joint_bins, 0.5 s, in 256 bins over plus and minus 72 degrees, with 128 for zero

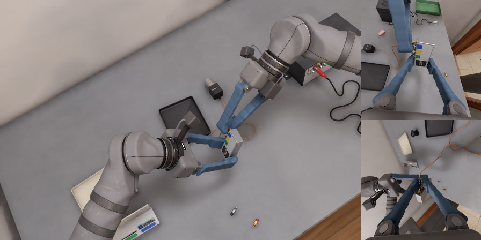R joints 64 34 -63 87 -95 87 13, 532 -18 174, -20 75 -63, -1 -65 -76, 8. L joints 45 35 -49 107 -116 82 119, 490 8 139, 0 -75 -66, -100 0 0, 37. Camera 113 148 967, 52 -8 -85, -37 -92 -14

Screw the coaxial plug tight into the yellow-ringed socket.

143 123 115 127 115 139 139 9 146 126 114 130 114 145 138 42
